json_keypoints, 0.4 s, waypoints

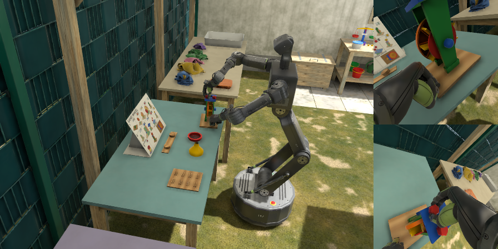R 536 -35 224, 1 0 -100, 71 -71 0, 18, tips 15 30 124, 24 64 125, 6 63 125, -10 42 56, -22 41 51. L 452 37 28, 4 -32 -95, -97 23 -12, 0, tips 21 -44 80, 17 -50 125, 6 -44 75, -10 -40 66, -22 -38 60. Base. Camera 208 2113 1282, 19 -83 -52, -97 -23 2
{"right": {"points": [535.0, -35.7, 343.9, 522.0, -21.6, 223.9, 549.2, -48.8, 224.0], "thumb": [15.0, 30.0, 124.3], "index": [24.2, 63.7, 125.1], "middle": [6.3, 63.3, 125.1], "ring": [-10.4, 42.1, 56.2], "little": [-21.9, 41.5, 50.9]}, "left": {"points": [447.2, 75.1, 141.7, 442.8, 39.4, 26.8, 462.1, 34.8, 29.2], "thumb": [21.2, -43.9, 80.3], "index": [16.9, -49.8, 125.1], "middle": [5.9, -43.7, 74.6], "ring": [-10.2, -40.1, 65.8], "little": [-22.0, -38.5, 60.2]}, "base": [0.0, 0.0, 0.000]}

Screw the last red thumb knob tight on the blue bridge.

{"right": {"points": [536.0, -34.4, 343.8, 528.9, -15.5, 223.9, 543.6, -52.8, 223.8], "thumb": [14.9, 27.8, 124.3], "index": [24.2, 65.7, 125.1], "middle": [6.4, 65.4, 125.1], "ring": [-10.4, 42.2, 56.2], "little": [-21.1, 40.7, 51.2]}, "left": {"points": [447.0, 77.4, 129.4, 441.1, 43.1, 14.1, 460.4, 38.6, 16.2], "thumb": [20.6, -44.3, 80.4], "index": [13.9, -62.9, 127.1], "middle": [5.9, -43.7, 74.5], "ring": [-10.3, -40.0, 66.5], "little": [-21.9, -38.5, 60.1]}}
